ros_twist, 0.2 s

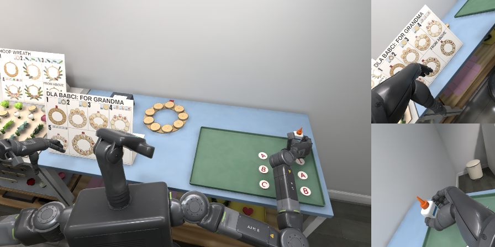R 399 -751 75, 90 -28 -34, -29 -96 0, 38, tips 15 19 125, 21 72 126, 4 72 125, -12 72 122, -28 69 109. L 339 308 147, 3 -3 -100, -79 61 -4, 96, tips 15 12 123, 21 -106 124, 4 -106 125, -13 -107 122, -28 -104 102. Base. Camera -246 -168 880, 70 -7 -71, -11 -99 -1

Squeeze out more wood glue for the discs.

right_twist: {linear: {x: -0.002, y: 0.001, z: 0.170}, angular: {x: 0.00, y: 0.00, z: 0.00}}
right_gripper: {position: 0.023}
right_thumb: {thumb_x: 0.000, thumb_y: 0.000, thumb_z: 0.000}
right_index: {index_x: 0.000, index_y: 0.000, index_z: 0.000}
right_middle: {middle_x: 0.000, middle_y: 0.000, middle_z: 0.000}
right_ring: {ring_x: 0.000, ring_y: 0.000, ring_z: 0.000}
right_little: {little_x: 0.000, little_y: 0.000, little_z: 0.000}
left_twist: {linear: {x: 0.000, y: 0.000, z: 0.000}, angular: {x: 0.00, y: 0.00, z: 0.00}}
left_gripper: {position: 0.096}
left_thumb: {thumb_x: 0.000, thumb_y: 0.000, thumb_z: 0.000}
left_index: {index_x: 0.000, index_y: 0.000, index_z: 0.000}
left_middle: {middle_x: 0.000, middle_y: 0.000, middle_z: 0.000}
left_ring: {ring_x: 0.000, ring_y: 0.000, ring_z: 0.000}
left_little: {little_x: 0.000, little_y: 0.000, little_z: 0.000}
cmd_vel: {linear: {x: 0.000, y: 0.000}, angular: {z: 0.00}}
